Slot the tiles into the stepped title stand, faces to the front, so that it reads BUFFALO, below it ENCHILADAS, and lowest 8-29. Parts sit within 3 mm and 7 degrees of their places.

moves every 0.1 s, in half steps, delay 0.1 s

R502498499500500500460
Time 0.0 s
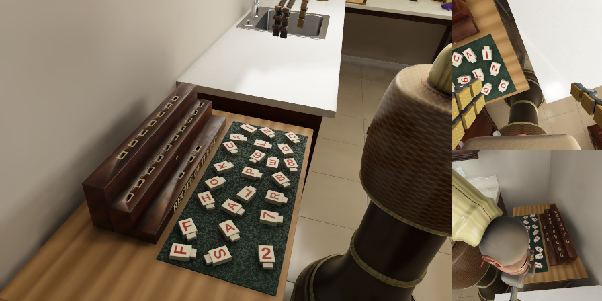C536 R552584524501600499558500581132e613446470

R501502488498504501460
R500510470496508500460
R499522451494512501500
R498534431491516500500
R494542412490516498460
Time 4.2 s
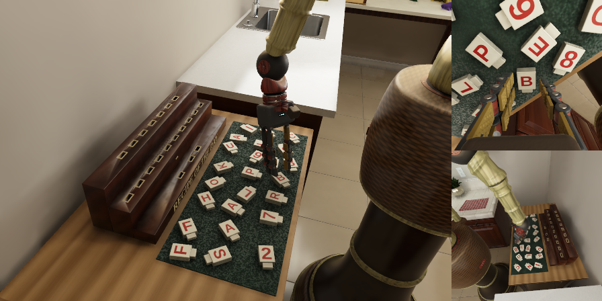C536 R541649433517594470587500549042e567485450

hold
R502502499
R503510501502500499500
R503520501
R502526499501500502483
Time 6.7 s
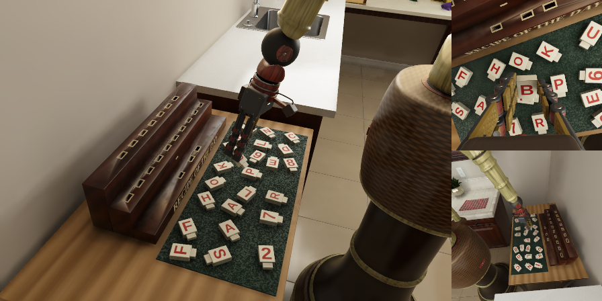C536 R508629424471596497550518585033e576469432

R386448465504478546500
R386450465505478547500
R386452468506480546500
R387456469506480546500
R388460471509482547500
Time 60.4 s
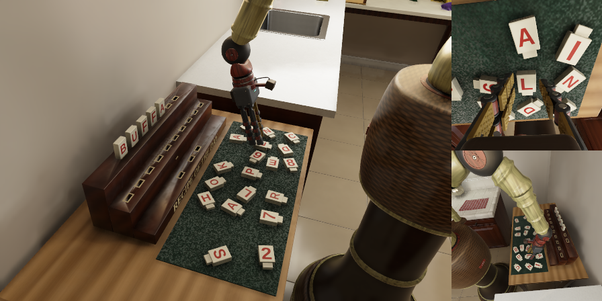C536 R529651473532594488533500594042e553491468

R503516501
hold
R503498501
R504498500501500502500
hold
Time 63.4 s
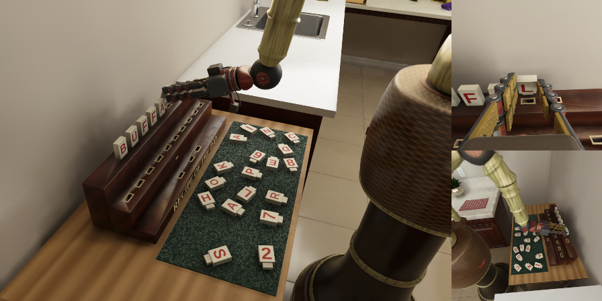C536 R464615471411536526528500596033e556488449

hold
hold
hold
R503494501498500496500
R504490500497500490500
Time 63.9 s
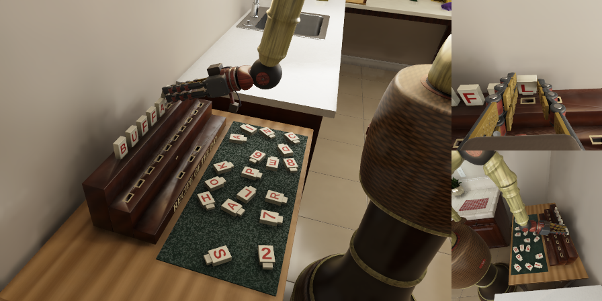C536 R464615471411536526528500596033e555488449

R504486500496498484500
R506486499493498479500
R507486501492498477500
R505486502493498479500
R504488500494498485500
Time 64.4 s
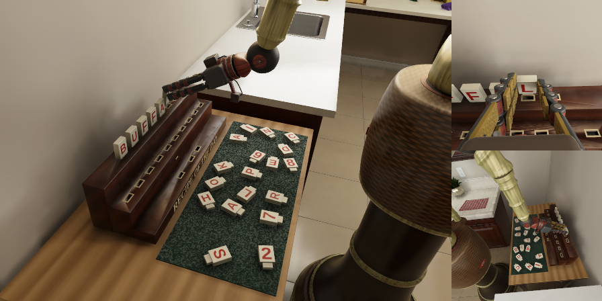C536 R465613470417550523527500596033e560479450

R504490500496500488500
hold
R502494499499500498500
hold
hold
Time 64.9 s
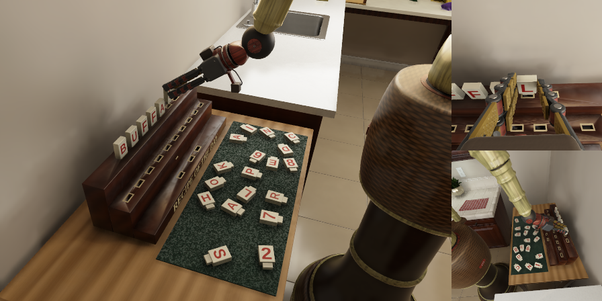C536 R465611470422559521527501596033e562474450

hold
R505500502
R504504500
R503506501
R503504501
R504504500
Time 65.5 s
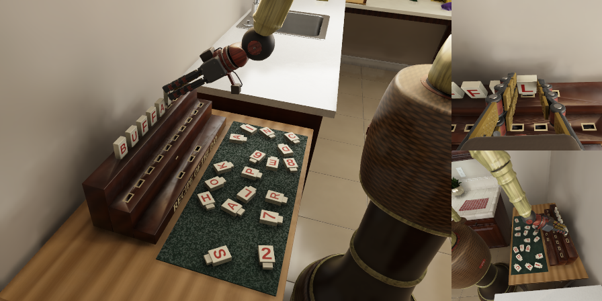C536 R465613471422558521527501596033e562475450

R504506500
R503506501
R503506501
R503508501
R503506501
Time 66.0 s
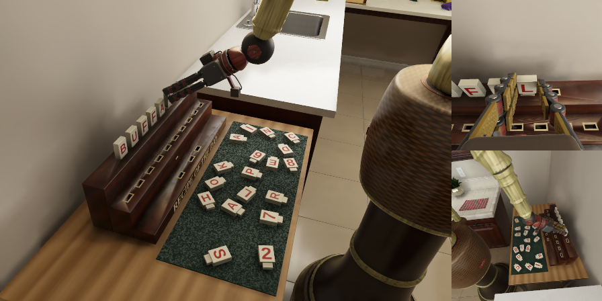C536 R465615471422558521527501596033e561477451

R503502501
R503502501
hold
hold
R503498501500500500510
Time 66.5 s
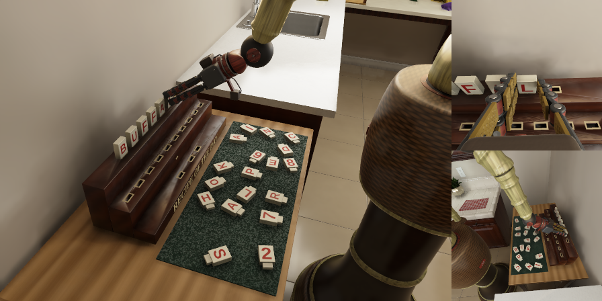C536 R465617471422558521527501596033e560478451

R503498501500500500509
hold
hold
hold
hold
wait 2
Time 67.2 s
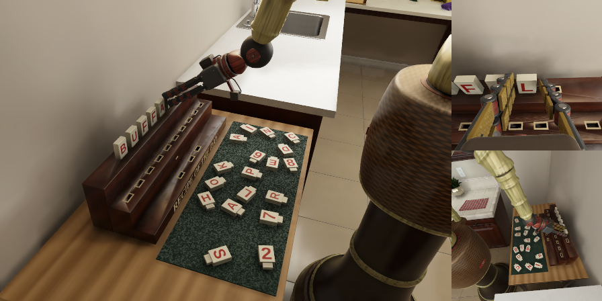C536 R465617471422559521527501596042e559479451

R506492499
R520484494
R535474488499498498500
R544472477500492487500
R547482464498486471500
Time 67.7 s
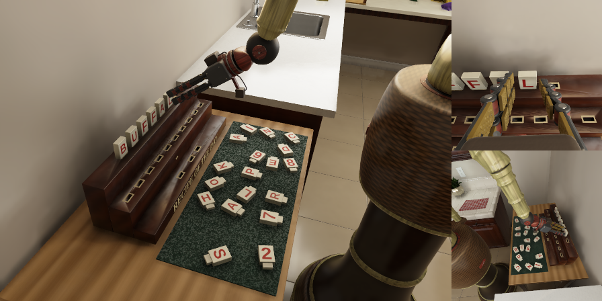C536 R469614469423560520525500597042e562475450

R544502447498478458500
R542520435496472450500
R540536427498470445500
R539544425501468443500
R539548420504466444500
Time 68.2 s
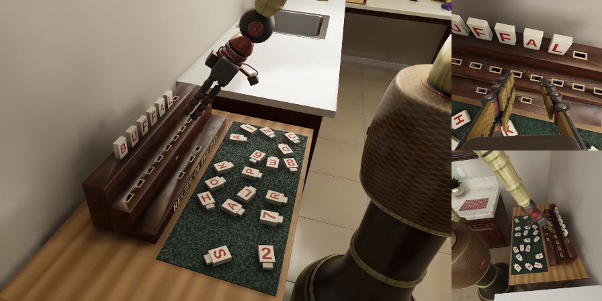C536 R480619453451587505502495600042e567466446

R538550421507468444500
R537554424512466446500
R536558427513464448500
R534562432513464448500
R528562438514464450500
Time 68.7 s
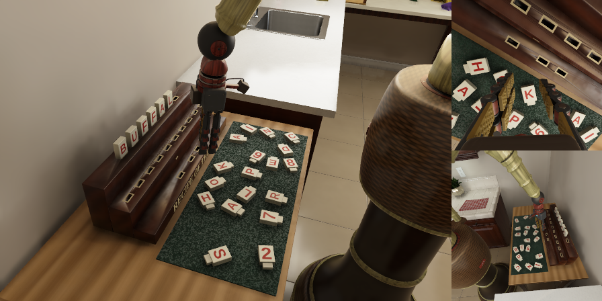C536 R490634432498600506467494594042e557477434

R523560449512468455500
R519552463510474463500
R515542476506482477500
R511532487502490487500
R507514496
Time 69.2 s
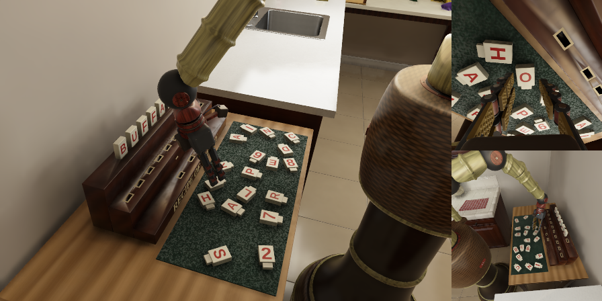C536 R494649421529594518444501583042e545502422

R504502500
hold
hold
R498500501
R496504500500500504500
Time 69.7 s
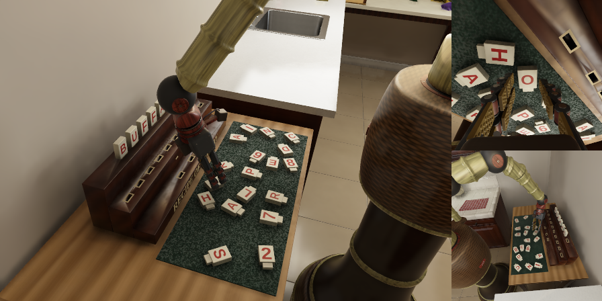C536 R495650421530594519444501583042e544505421

R498516501
R503522501501500502483
R503516501
hold
hold
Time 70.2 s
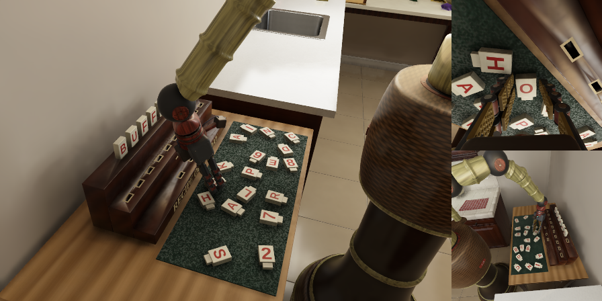C536 R494655421528594519444500583042e543508420

hold
hold
hold
hold
hold
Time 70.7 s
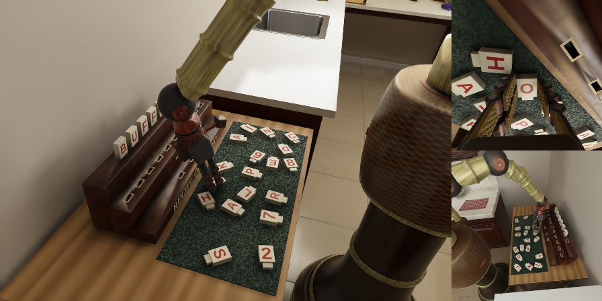C536 R494655421528594519444500583033e543508420

hold
R503494501
R503476501
R504456503499502503500
R499444514494510514500
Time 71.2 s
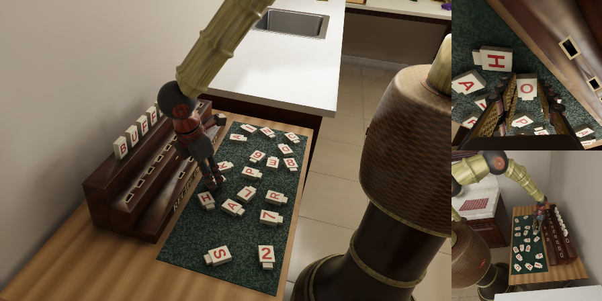C536 R494652421528594519444500583033e543507420

R494442528489518526500
R487440548486526537500
R481438562484532547500
R478440570484532551500
R476442574487532552500
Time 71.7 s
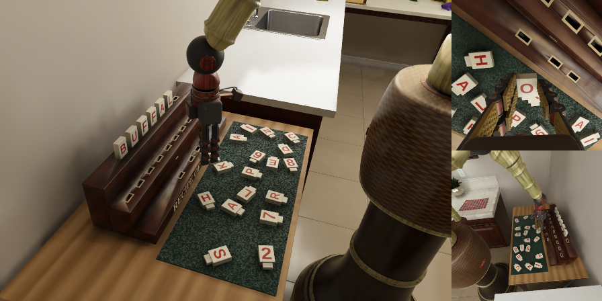C536 R489637433498600505464495593033e552484432

R475444577490532553500
R472446580492530554500
R471448583497528554500
R471450586499526555500
R469452591502526555500
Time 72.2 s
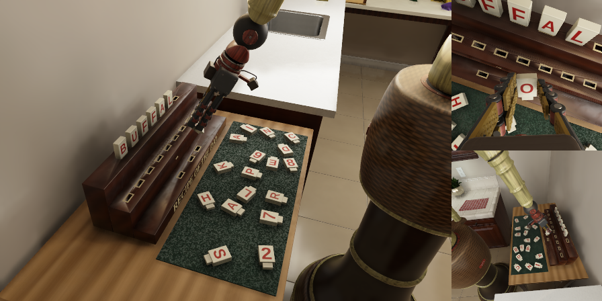C536 R481623454451587504495492600033e564470445

R469456587502526555500
R468462585503526557500
R470468579503524557500
R471478565502520551500
R474490550500516543500
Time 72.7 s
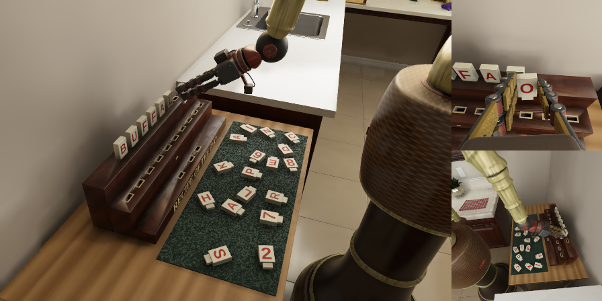C536 R472614477418553520521496598033e564475455

R479502534501510531500
R486510521503506519500
R493506508
Re464510505
R504496498498500501500
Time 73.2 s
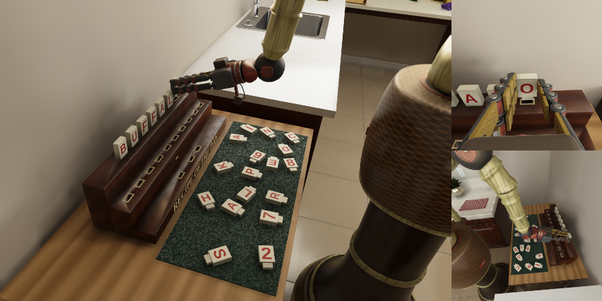C536 R468615483410536527529500596033e558488459

Re469504505
Re469504505
hold
hold
R501498502
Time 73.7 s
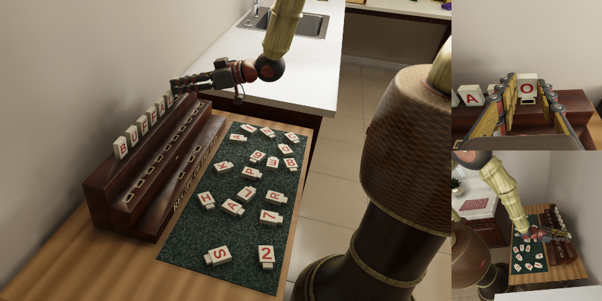C536 R468615483410536527529500596033e558488459

R501500502
R501502502
R503504501
R503506501
R504506500
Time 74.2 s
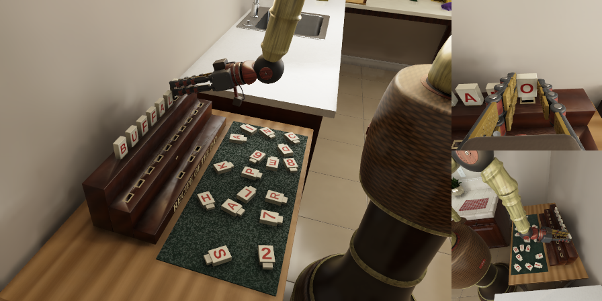C536 R467616484410536527529500596033e558489459

R504506500
R504506500
R503508501
R501506502
R500504500
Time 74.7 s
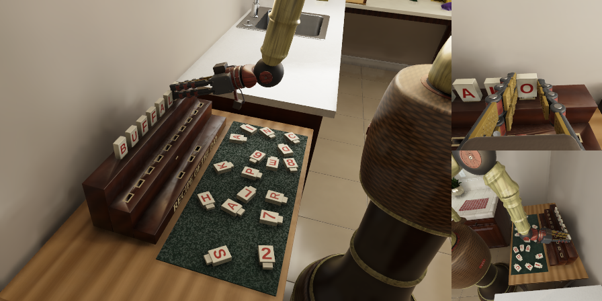C536 R467619484410536527529500596033e556492459

R500504500
R500502500
hold
R501500502500500500500
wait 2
R503496501
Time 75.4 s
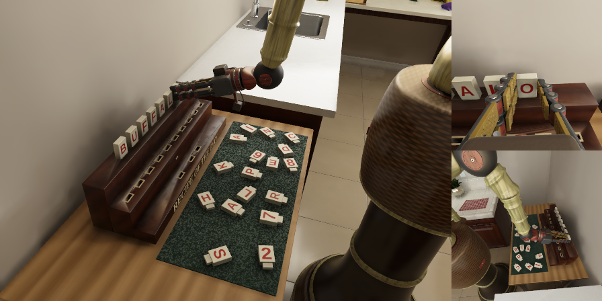C536 R467620483410535527529500596033e556493459

hold
hold
hold
R504496500
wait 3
R503496501500500500510
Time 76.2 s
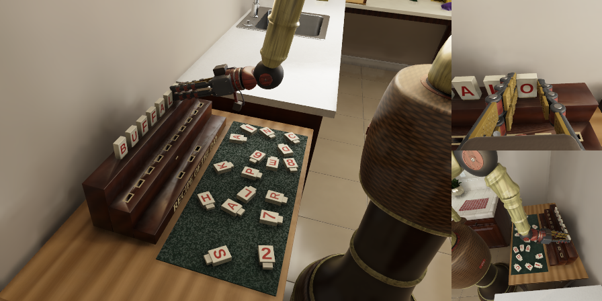C536 R468620483410535527529500596033e556493459

R503496501500500500509
hold
hold
hold
hold
R506494499
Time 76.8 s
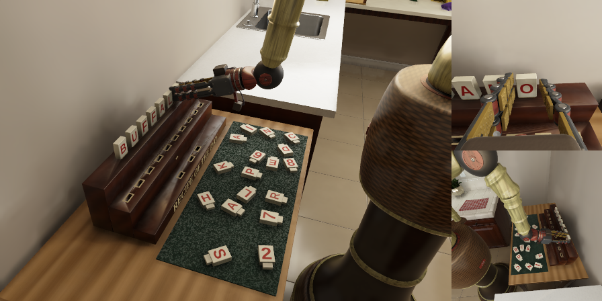C536 R468620483410536527529500596042e556493459

R522490495
R539486488501498497500
R557484479506494486500
R566488472512488471500
R577498462518478457500
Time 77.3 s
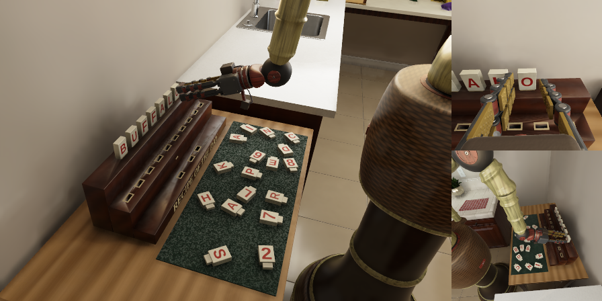C536 R475618481412539526527497596042e559488458

R585512455522472448500
R587520452523468445500
R587526450520464444500
R588532449516462444500
R588534449512460446500
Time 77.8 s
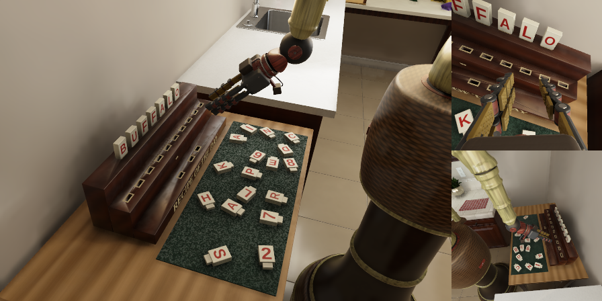C536 R496622469432571516494473596042e569470453

R588536449510456447500
R587536450510454450500
R584540449507454449500
R582542450505452450500
R575544454506450452500
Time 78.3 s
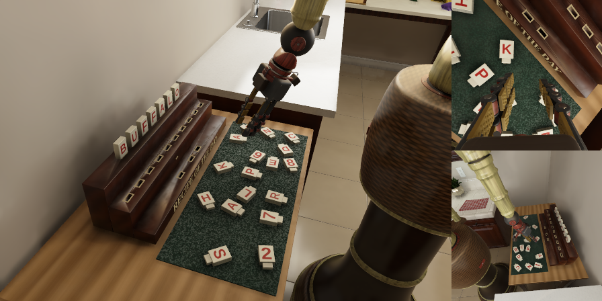C536 R519632455468595504445478581042e571465449

R569542459511450456500
R553534468517456464500
R537526480524460474500
R529522487529462478500
R525520491528464481500
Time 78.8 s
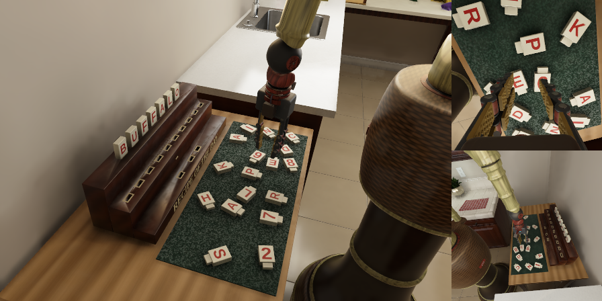C536 R534642446502599511412496548042e565473438

R520520494526468484500
R513522495519476490500
R510520497511486494500
R506510499504494498500
hold
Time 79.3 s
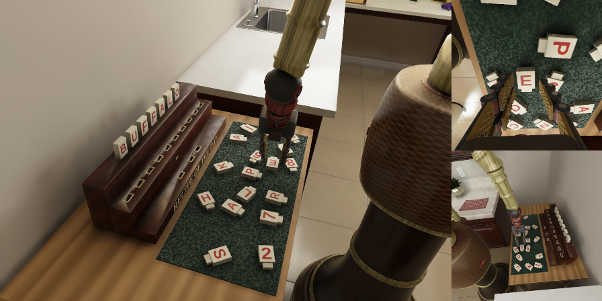C536 R538649444509594532403501524042e562482426

hold
hold
hold
hold
hold
R504498500
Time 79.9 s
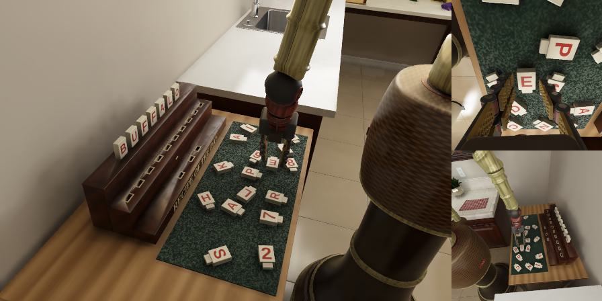C536 R538649444509594533403501524042e562482426

hold
hold
R502496499
hold
R501502502
R500508504503500501500
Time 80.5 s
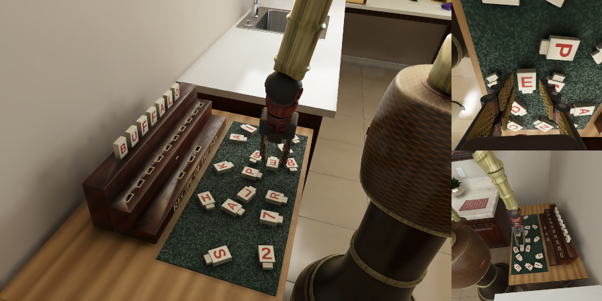C536 R538649444509594533403501524042e562482426

R502518504
R503526501501500502483
R503522501
hold
hold
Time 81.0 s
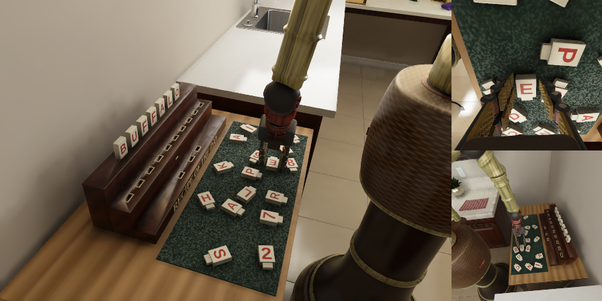C536 R538655444509594534403500524042e559488425

hold
hold
hold
hold
hold
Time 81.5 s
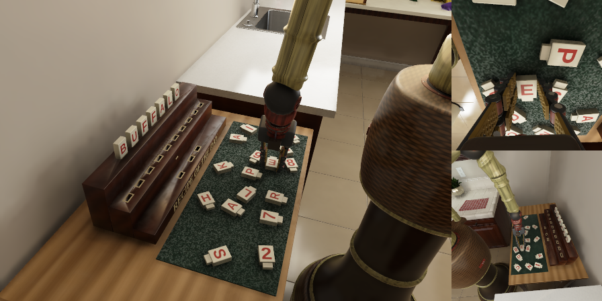C536 R538655444508594534403500524033e560488425

hold
hold
R504482500
R503462501
R494452494491510505500
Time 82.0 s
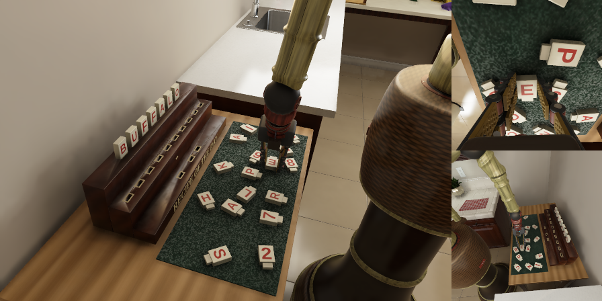C536 R538654444508594534403500524033e560487425

R488458486481524510500
R474466477471534518500
R464470470464540521500
R452470464464542526500
R442470458472538528500
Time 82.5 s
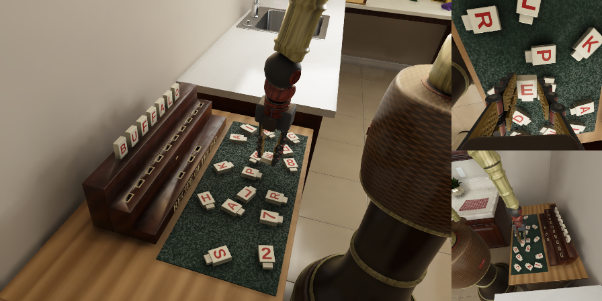C536 R532644439502599514411495546033e564475432

R433468450478532532500
R424464441484530533500
R415464434486532537500
R408464429487532539500
R407466427489530540500
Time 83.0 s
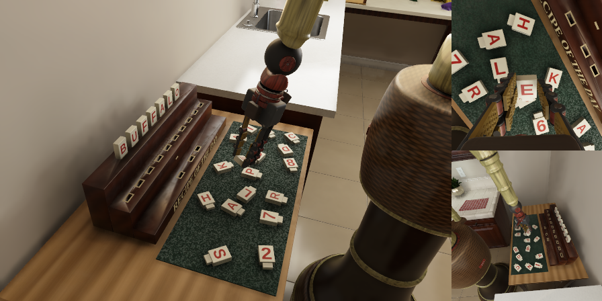C536 R512636425474597497433484573033e566469430

R406468430494528540500
R408470433496530543500
R406472434495534546500
R409476435490536546500
R409476435485536549500
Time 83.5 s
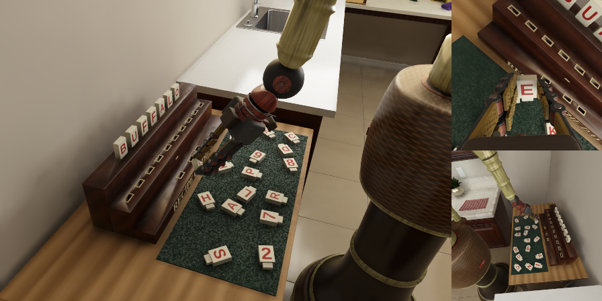C536 R487628406441580504466470589033e565474414

R411478438481538551500
R413484442476540553500
R420490447473538551500
R437496458474534545500
R453500471477528537500
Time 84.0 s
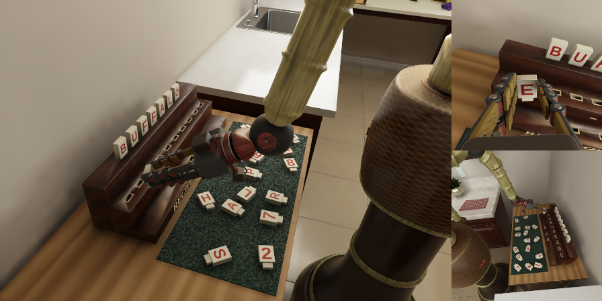C536 R462625390415550519512483598033e560493396

R468506483484518525500
R478508493490510515500
R490506498
R500500500499500503500
hold
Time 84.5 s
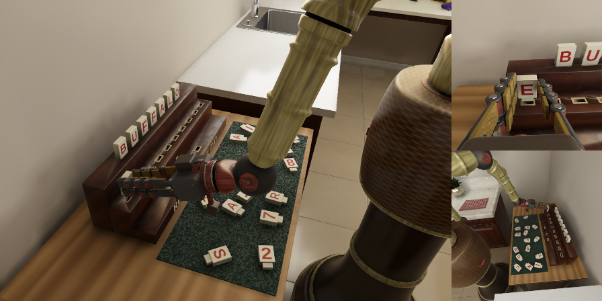C536 R453627385410535527529500596033e557507390

hold
R502498499
R503502501
R503504501
R503504501
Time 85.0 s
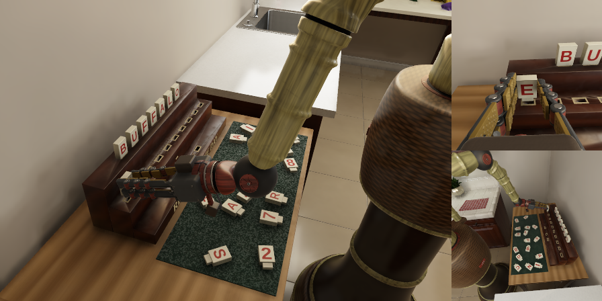C536 R453627385410535527529500596033e557508389

R503504501
R503504501
R503504501
R503504501
R504506503
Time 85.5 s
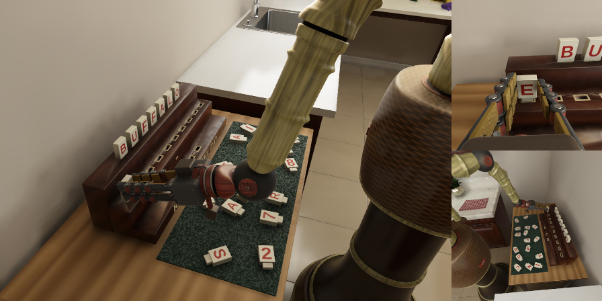C536 R453630385410535527529500596033e557510389

R503508501
R503506501
R504504500
R503502501
R503500501
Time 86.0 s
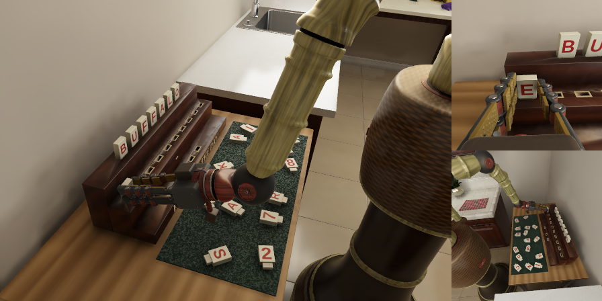C536 R452632385410535527529500596033e556512389

hold
hold
R503498501500500500510
R503498501500500500508
hold
R503498501
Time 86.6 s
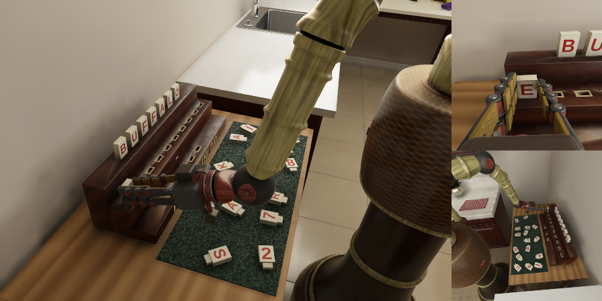C536 R452633385410535527529500596034e556513389

hold
hold
R509492500
R524486494
R542480494499498498500
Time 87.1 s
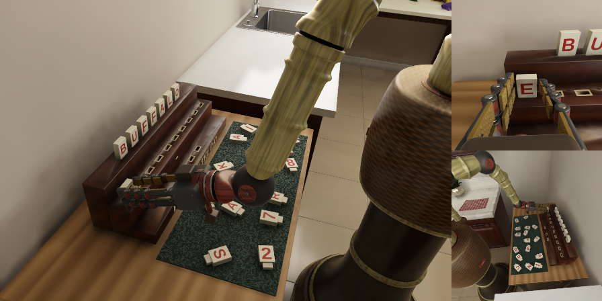C536 R453633385410535527529500596041e556513389

R555478510497490486500
R555482527497486477500
R535488527499490485500
R514496513
R503500501499500498500
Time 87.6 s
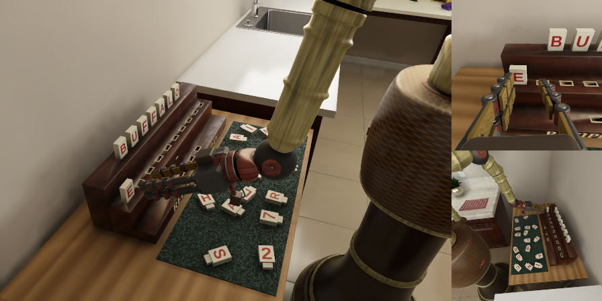C536 R464629388413545519521499598041e560499393

R501498497
hold
hold
hold
hold
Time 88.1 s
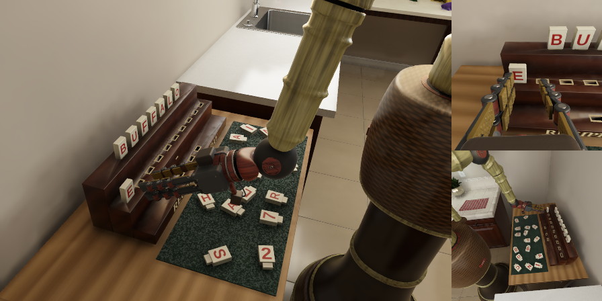C536 R464629388413545519521499598041e560499393

R511498512499498494504
R539498545494492476500
R567498575488488461500
R579498594485488454500
R579502598483494455500
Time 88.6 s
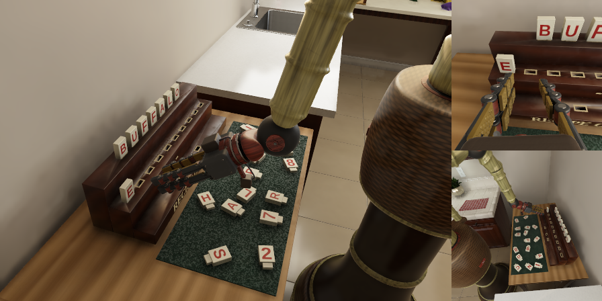C536 R471630396420559513516500599043e561489402

R576506598479500457500
R571510591479504459500
R562508583482508466500
R555506575485510472500
R558506576488512473500
